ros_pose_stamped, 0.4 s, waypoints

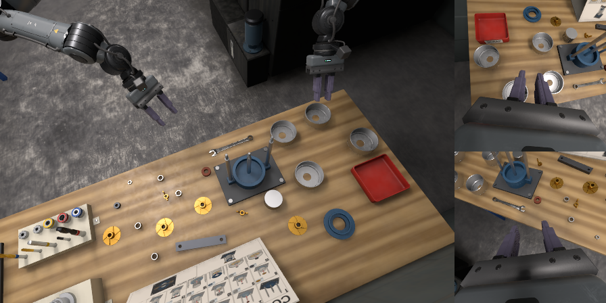R 517 -221 179, 55 33 -77, 51 -86 0, 46. L 652 251 183, 61 -19 -77, -31 -95 0, 22. Base. Camera 1003 -156 821, -42 9 -90, 36 93 -7
right_pose: {position: {x: 0.5166, y: -0.2210, z: 0.1789}, orientation: {x: -0.908, y: -0.249, z: -0.326, w: 0.091}}
right_gripper: {position: 0.0465}
left_pose: {position: {x: 0.6516, y: 0.2510, z: 0.1831}, orientation: {x: 0.929, y: -0.146, z: 0.336, w: 0.052}}
left_gripper: {position: 0.0224}
base: {forward: 0.0000, left: 0.0000, turn_left: 0.000}

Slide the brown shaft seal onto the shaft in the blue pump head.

right_pose: {position: {x: 0.5392, y: -0.2089, z: 0.0927}, orientation: {x: -0.830, y: -0.442, z: -0.300, w: 0.161}}
left_pose: {position: {x: 0.6640, y: 0.1362, z: 0.1026}, orientation: {x: 0.915, y: -0.216, z: 0.331, w: 0.079}}
left_gripper: {position: 0.0182}
